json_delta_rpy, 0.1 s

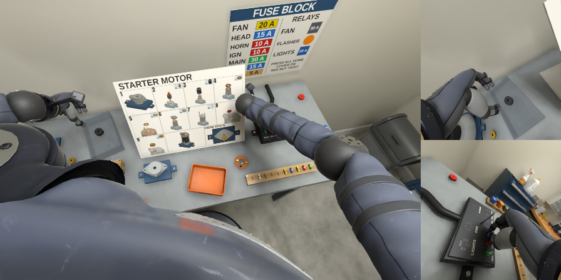R 564 -67 43, 3 -22 -97, 37 -90 22, 0, tips 13 50 120, 16 61 126, 6 45 62, -10 43 56, -22 41 51. L 278 573 161, 0 0 -100, -75 -66 0, 44, tips 15 -17 124, 23 -77 125, 6 -76 125, -10 -40 66, -21 -39 60. Base. Head 23 63. Camera 108 24 709, 42 18 -89, 39 -92 0

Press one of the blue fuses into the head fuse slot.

{"right": {"position": {"x": 0.5, "y": -0.3, "z": 0.6}, "rotation": {"roll": 0.2, "pitch": 0.2, "yaw": -0.1}, "thumb": {"thumb_x": -0.4, "thumb_y": -3.4, "thumb_z": 2.9}, "index": {"index_x": -0.6, "index_y": 2.9, "index_z": 3.0}}}
